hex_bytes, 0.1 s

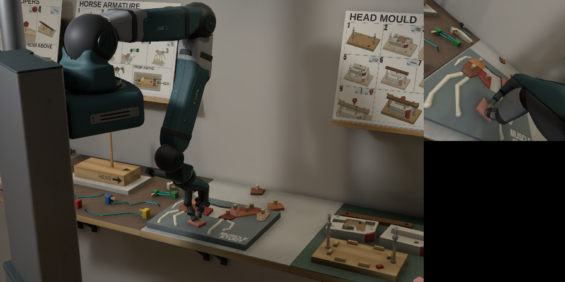R -57 772 1679, 0 100 0, 66 0 75, 1, tips 15 35 124, 16 58 125, 7 44 69. Camera 820, -1 31 95, 100 2 0

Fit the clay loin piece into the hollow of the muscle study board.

8048117C0800800800FFF800800800800800800800800800
